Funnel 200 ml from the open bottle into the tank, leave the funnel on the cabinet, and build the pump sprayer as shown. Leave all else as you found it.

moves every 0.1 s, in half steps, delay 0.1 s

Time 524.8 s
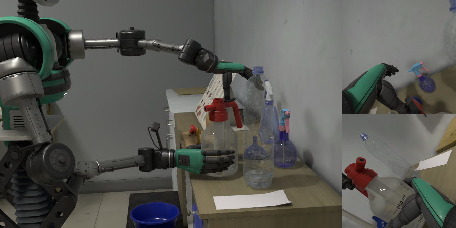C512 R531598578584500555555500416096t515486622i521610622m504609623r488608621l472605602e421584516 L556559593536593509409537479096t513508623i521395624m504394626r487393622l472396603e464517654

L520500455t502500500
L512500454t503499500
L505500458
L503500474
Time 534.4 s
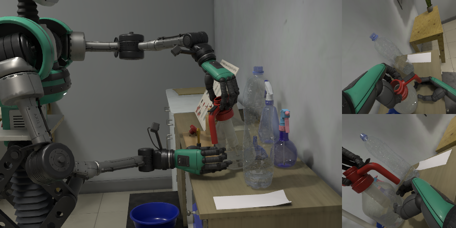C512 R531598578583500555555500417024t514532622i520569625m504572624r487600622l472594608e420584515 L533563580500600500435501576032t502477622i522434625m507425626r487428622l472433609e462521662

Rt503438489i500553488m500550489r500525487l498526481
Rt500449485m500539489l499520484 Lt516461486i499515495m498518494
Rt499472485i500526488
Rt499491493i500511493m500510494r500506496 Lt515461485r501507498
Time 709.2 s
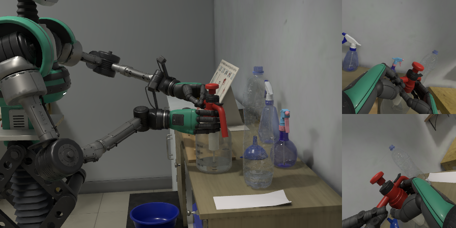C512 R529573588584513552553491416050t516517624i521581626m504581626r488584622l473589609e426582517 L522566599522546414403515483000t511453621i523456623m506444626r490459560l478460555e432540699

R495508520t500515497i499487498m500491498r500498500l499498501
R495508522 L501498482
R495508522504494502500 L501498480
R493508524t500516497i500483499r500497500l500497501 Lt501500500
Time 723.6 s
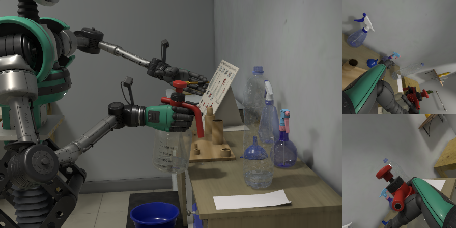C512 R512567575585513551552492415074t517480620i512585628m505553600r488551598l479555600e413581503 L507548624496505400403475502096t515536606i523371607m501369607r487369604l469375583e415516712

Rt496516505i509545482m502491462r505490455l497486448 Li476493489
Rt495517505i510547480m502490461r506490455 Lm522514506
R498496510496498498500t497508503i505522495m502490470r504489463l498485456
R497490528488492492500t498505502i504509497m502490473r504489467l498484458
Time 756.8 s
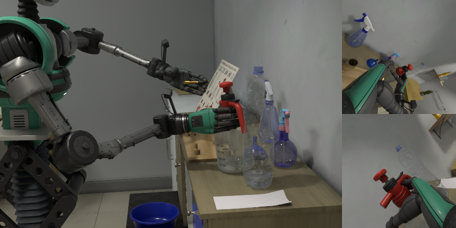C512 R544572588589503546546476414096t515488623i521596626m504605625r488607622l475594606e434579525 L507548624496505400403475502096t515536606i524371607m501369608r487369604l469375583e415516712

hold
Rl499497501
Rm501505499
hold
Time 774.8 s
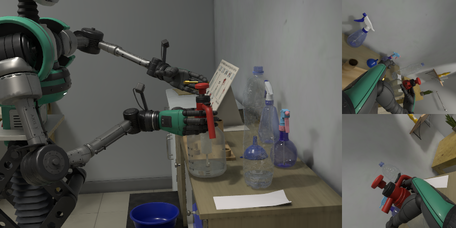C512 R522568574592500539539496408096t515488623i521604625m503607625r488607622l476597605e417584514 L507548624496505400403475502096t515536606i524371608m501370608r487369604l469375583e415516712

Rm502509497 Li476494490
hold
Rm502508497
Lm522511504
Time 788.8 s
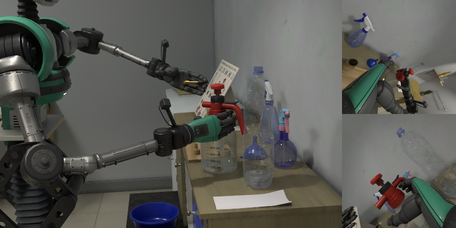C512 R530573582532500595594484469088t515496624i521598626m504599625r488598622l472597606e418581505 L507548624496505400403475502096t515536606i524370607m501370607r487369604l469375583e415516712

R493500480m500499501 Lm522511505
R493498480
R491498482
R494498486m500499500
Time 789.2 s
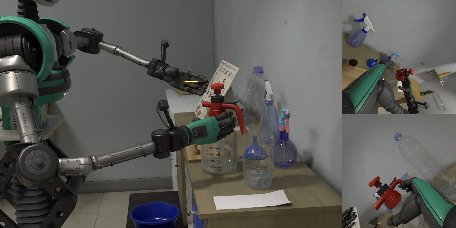C512 R529573578532500595594484469088t515496624i521598626m504599625r488598622l472597606e416581503 L507548624496505400403475502096t515536606i524370607m501369608r487369604l469375583e415516712

hold
hold
hold
R487496482
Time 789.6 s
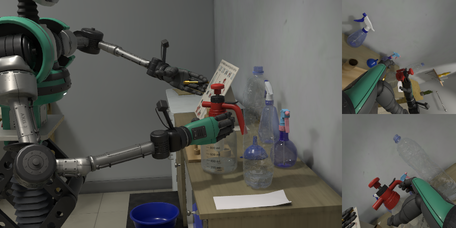C512 R528573576532500595594483469087t515496624i521598626m504598625r488598622l472597606e415581502 L507548624496505400403475502096t515536606i524370607m501369608r487369604l469375583e415516712

R473490465498500498500
R463480467492498488500
R463474483487498478500
R466472499483498469500 Lm522513504
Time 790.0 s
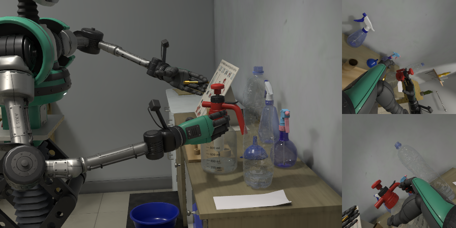C512 R523570570531502595593477470087t515496624i521598626m504598625r488598622l472597606e410580499 L507548624496505400403475502096t515536606i524370607m501369608r487369604l469375583e415516712

R470470509483498467500
R472470511481498465500
R472472511481498465500
R472472511481496465500
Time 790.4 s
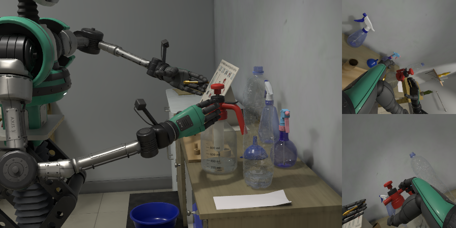C512 R516564571531507595584452475087t515496624i521598626m504598625r488598622l472597606e403584507 L507548624496505400403475502096t515536606i524370607m501370608r487369604l469375583e415516712

R472472511481496467500
R472472511481498467500
R472472511481498467500e494502514
R474474511483498469500 Lm522511505
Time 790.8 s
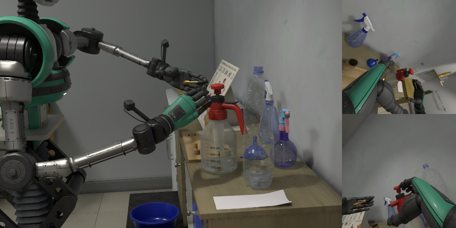C512 R510559573532512594570431484087t515496624i521598626m504598625r488598622l472597606e400587513 L507548624496505400403475502096t515536606i524370607m501370608r487369604l469375583e415516712

R478476509487496474500
R488488506492498486500
R496494502 Li476496491
hold
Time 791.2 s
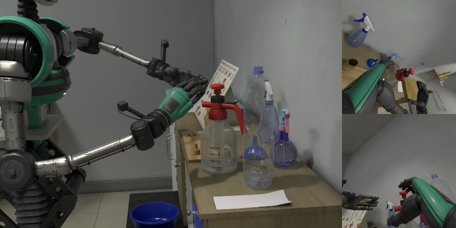C512 R507555575533514593559420491087t515496624i521598626m504598625r488598622l472597606e399587515 L507548624496505400403475502096t515536606i524370607m501369608r487369604l469375583e415516712

hold
Rm500499500
Rt500498500i499502500m499486498r500493500l500499500
Rt500495499i497505499m500459483r500468493l502481504
Rt500493499i495507498m501452464r501448471l505452493 Lm522513504
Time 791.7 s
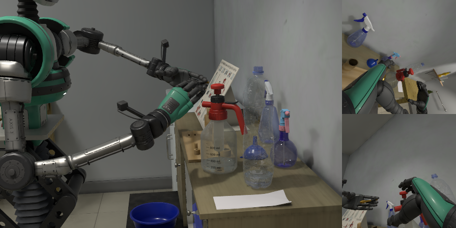C512 R507555575533514593559420491086t515496624i521599626m504595625r488597622l473597606e399587515 L507548624496505400403475502096t515536606i524371607m501369608r487369604l469375583e415516712

Rt500494499m502462453r502452449l506444467
Rr502474455l504463451
Rl502488463
Rm501499495r501499494l500502483
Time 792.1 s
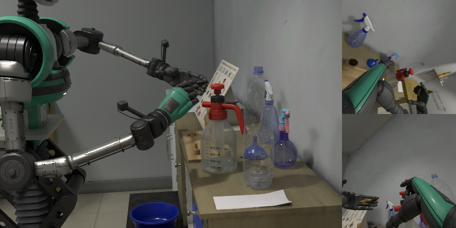C512 R507555575533514593559420491072t515488623i516605624m506545579r489540576l479538579e399587515 L507548624496505400403475502096t515536606i524371607m501370608r487369604l469375583e415516712

Rr500500498l500501496 Lm522511504
Rm500500499r500500498l500501497 Li476495491
R500498504498500496500t500503501i499490502r500500496
R499496518494498490500t500509502i499485502r500500497
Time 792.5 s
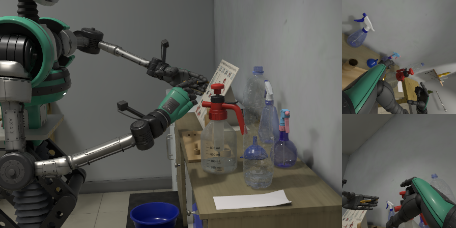C512 R507555575533514593559420491071t515488623i516605624m506544575r490540569l479539561e399587515 L507548624496505400403475502096t515536606i524371607m501370608r487369604l469375583e415516712

R497492534490498486500t500511501i499483501
R497492542489498482500t500512500i500488500e514502512
R497492542489500482500t500510500i500489500e516500503
R497492540489500482500t500510500i500488500e518500499 Li476495490
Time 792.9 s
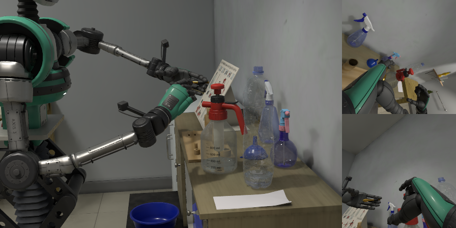C512 R506554579533516593553415495054t515498625i515589625m506544574r490540566l479540560e401587518 L507548624496505400403475502096t515536606i524370607m501370608r487369604l469375583e415516712

R497492540489498482500t500512500i500488500e518500505
R497492540491498482500t500511500i500488500e520500509 Lm523510504
R499490542491498482500t500510500i500488500e522498503
R497492542489498482500t500509500i500489500e524498497
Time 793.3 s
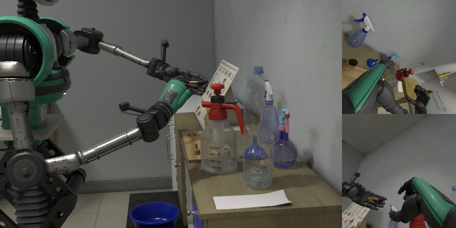C512 R506552589535518592539408503031t515512625i515574626m506543574r490540566l479540560e405587519 L507548624496505400403475502096t515536606i524370607m501370608r487369604l469375583e415516712

R497492540489498482500t500509500i500494500e522498503
R499494540489500482500t500511500i500496500e522500509
R501492540491500484500t500502500i500497500e526496503
R503492540492500486500t500504499i501493498m500500499r500500499l500500499e528494497 Lm522512504
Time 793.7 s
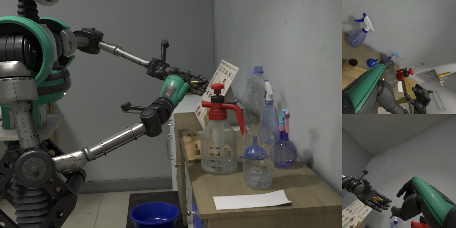C512 R505551598537520591526404511016t515523625i515564626m506543574r490540566l479540560e409587520 L507548624496505400403475502096t515536606i524370607m501369608r487369604l469375583e415516712

R503492538492500488500t500503500i500500499m501500500r500501500
R505496536492498488500t500504499i500499499m501500500r500501500
R505496536494498490500t500507499i500497499m500500499r500500499l500500499e526496507
R507494536494500492500t501510498i502491498m500500497r500500497l501500497e528494501
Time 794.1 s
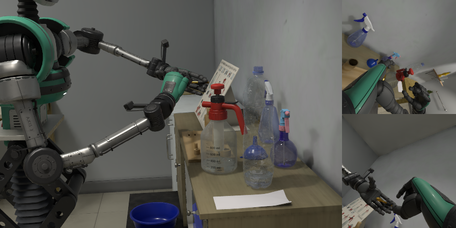C512 R505550606538521590517403516010t515528624i516561625m507544574r490541566l478540559e415586521 L507548624496505400403475502096t515536606i524370607m501369608r487369604l469375583e415516712

R509496534494500492500t501509498e528492501
R507496534496500492500t500498501i499506502m500500501r500500501l500499501e528492503
R507496534496500492500l500500502e528492503
R509498534496500494500i498509502l500500502
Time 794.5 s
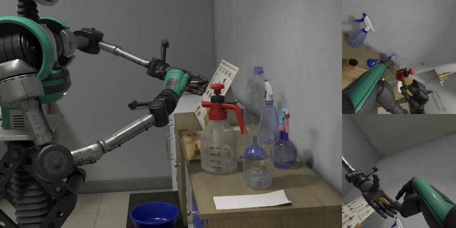C512 R507549613539522589511402519000t516536623i517554623m507543572r490540564l479539557e421585521 L507548624496505400403475502096t515536606i524370607m501369608r487369604l469375583e415516712

R511500532496500494500l500500501
R509500526
R507500522
R507502520
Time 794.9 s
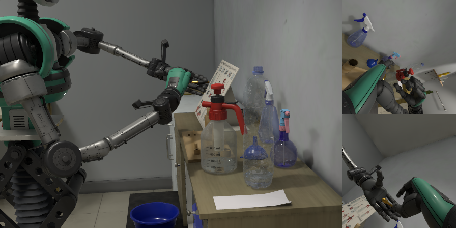C512 R509549620540522589507403521008t515530624i515563625m507544574r490540566l479539559e425584525 L507548624496505400403475502096t515536606i524370607m501369608r487369604l469375583e415516712

R509506520
R509504520
R507504516 Lm522512503
R504502510
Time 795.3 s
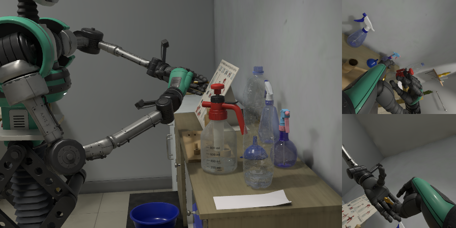C512 R510550624540522589507403521008t515530624i515563625m507544574r490540566l478539559e426583529 L507548624496505400403475502096t515536606i524370607m501369608r487369604l469375583e415516712

hold
hold
Lm522511504
hold
R502500502
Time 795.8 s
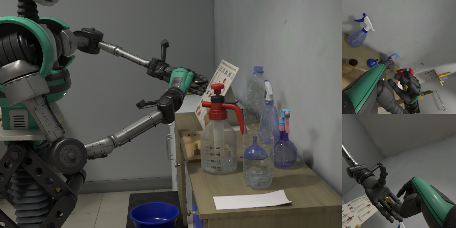C512 R511550626540522589507403521008t515530624i515563625m507544574r490540566l478539559e427583530 L507548624496505400403475502096t515536606i524370607m501370607r487369604l469375583e415516712

R504500508
R508502514 Lm522510505
R507502518
R507502518
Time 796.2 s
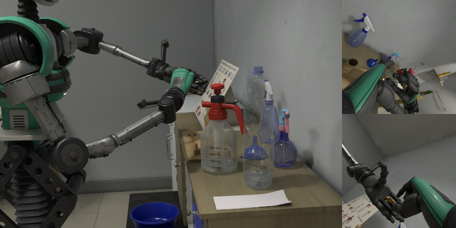C512 R512551627540522589507403521008t515530624i515563625m507544574r490540566l478539559e427583532 L507548624496505400403475502096t515536606i524370607m501370607r487369604l469375583e415516712

R507502518
R507504518 Li476496491
R507502516 Lm522512504
R508502514
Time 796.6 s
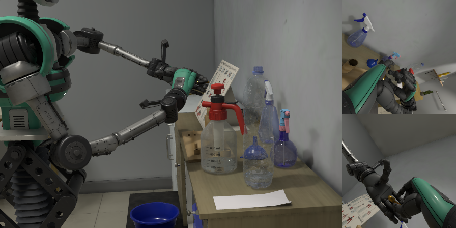C512 R513552632540522589507403521008t515530624i515563625m507544574r490540566l478539559e429582536 L507548624496505400403475502096t515536606i524370607m501369608r487369604l469375583e415516712

R504500508 Lm522513504
hold
R500500500t500502500i500499500
R500500500t500506500i501496500
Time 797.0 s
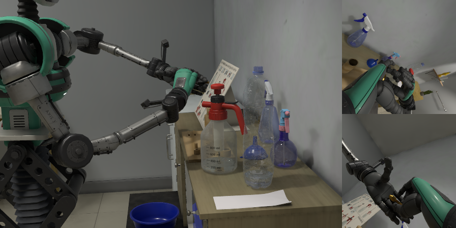C512 R514552633540522589507403521008t515530624i515563625m507544574r490540566l478539559e429582538 L507548624496505400403475502096t515536606i524371607m501370608r487369604l469375583e415516712

hold
Rt500505500i501495500
Rt500505500i500496500
Rt500503500i500496500
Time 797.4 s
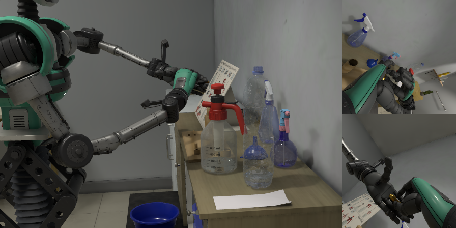C512 R514552633540522589507403521001t515535625i516559625m507544574r490540566l478539559e429582538 L507548624496505400403475502096t515536606i524371607m501370608r487369604l469375583e415516712

Rt500499500i500495500
Rt500502499i500499499
Rt501508498i501495498r500500499l501500499 Lm522511505
Rt501513496i501493497m500500497r500500497l501500497
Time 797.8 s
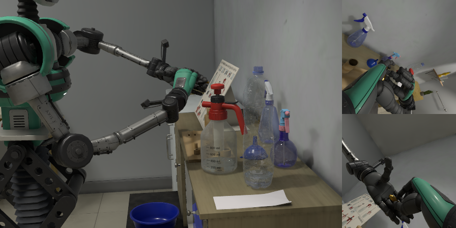C512 R514552633540522589507403521000t515535625i516556625m507544574r490540566l478539559e429582538 L507548624496505400403475502096t515536606i524371607m501370608r487369604l469375583e415516712

Rt501514496i502490497
Ri502490496m500500497r500500497 Li475495491
Ri502489496m500500497r500500497l501500498
Rt501511496m500500497l501501498
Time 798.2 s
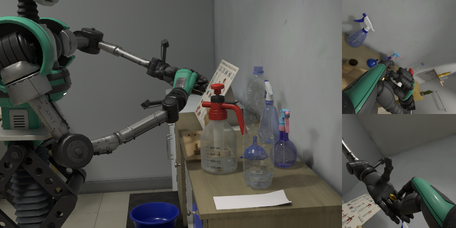C512 R514552633540522589507403521000t515538624i517556625m507544571r490540563l479539556e429582538 L507548624496505400403475502096t515536606i524370607m501369608r487369604l469375583e415516712

Rm500500497r500500497l501501498
Rt501512496m500500497r500500497l500500498 Lm522511504
hold
Rm500500497r500501497l500500498
hold
Rm500500497
Rm500501498r499501499l500501499
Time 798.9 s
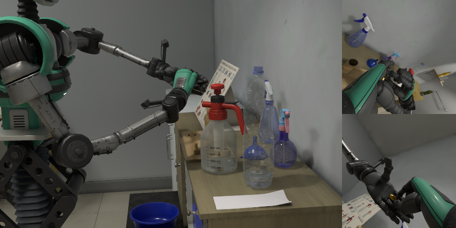C512 R514552633540522589507403521000t515538624i516555625m507544565r491541557l479540552e429582538 L507548624497505400403475502096t515536606i524370607m501369608r487369604l469375583e415516712

hold
L502500498i476497490
Rr500501499l500501499 L506498496m522512503
L510498496
L512498496
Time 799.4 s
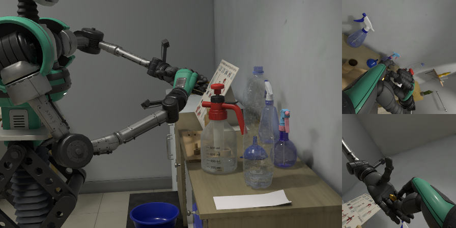C512 R514552633541522589507403521000t515538624i516556625m507545563r490542556l478541551e429582538 L508548624497505400403475502096t515536606i524372608m501371608r487369604l469375583e415516712

L514500496i476493490
Rt501506498i501495498r500501500 L512498494m522510504
Rt501505498 L510498494i476493489
Rt500499501i499501501m499499511r500498510l501497509 L508498494i476494490
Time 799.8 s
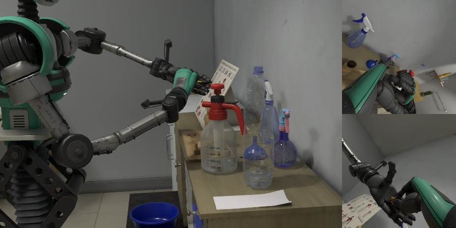C512 R514552633540522589507403521000t515542623i517553624m507545563r490543556l478542551e429582538 L510548623497505400403475502096t515536606i524371607m501369607r487369604l469375583e418516711

Rt501501501i500499501 L508500494
L510500496i476493490
Rt501500500m500500503 L510498496m522512505
Rt501506498i501494498m501500500l500501500 L510498496i476494489
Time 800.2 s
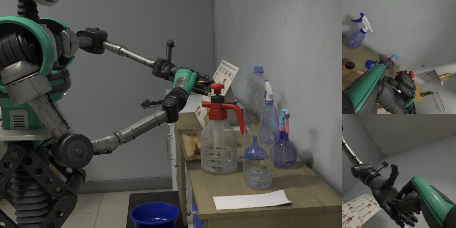C512 R514552633540522589507403521000t515541625i517554626m506544574r490540566l479538559e429582538 L512548622496505400403475502096t515536606i524370607m501369607r487369604l469375583e420516710

Rt501510496i501490496m500500497r500500497l500500498 L510498494
Rt501508497i501493497l501500497 L510500496
Rt501505499i501495499m500500497l501500497 L508500498
Rt501505499m500500497r500500497l501500497 Lm522513506
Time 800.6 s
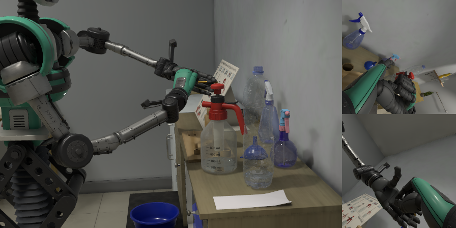C512 R514552633540522589507403521000t514542624i517553625m506544571r490540563l479539557e429582538 L514548622496505400403475502096t515536606i524370607m501369607r487369604l469375583e422516710

Rt501506498i501494498m500500497r500500497
Rt501508497i501492497m500500497l500501498
Rt501510497i501491497m500500497r500501497l500501498
Rm500500497
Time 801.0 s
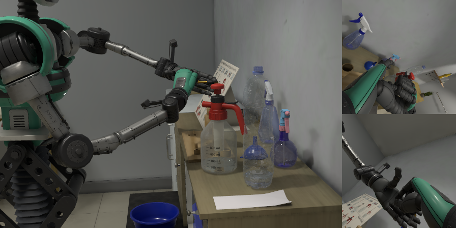C512 R514552633540522589507403521000t514542624i517552625m506544568r490540560l479539555e429582538 L515548622496505400403475502096t515536606i524370607m501369608r487369604l469375583e422516709

Rm500500497r500501497l500501498 Li475494490
Rt501508497i501492497m500500497 Lm522513505
Rt502505498i501495498m500500499r499500500 L498498508m522514505
Rt501498499i500502499m500500505r500498503l500500503 L497496518i475496490
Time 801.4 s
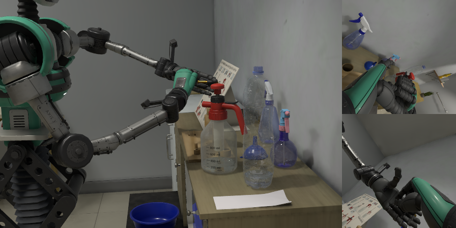C512 R514552633540522589507403521000t514542624i516552626m506544564r490541557l479541552e429582538 L515548622496505400403475502096t515536606i524369607m501369608r487369604l469375583e422516709

Rt501491500i499508500m500500509r500499507l500499504 L495494524
Rt501490500i499509500r500499505l501498504 L495494526e488488506
Rm500500505r500500503l501498503 L495494526e488486506
Rr500500502l500499503 L497494524
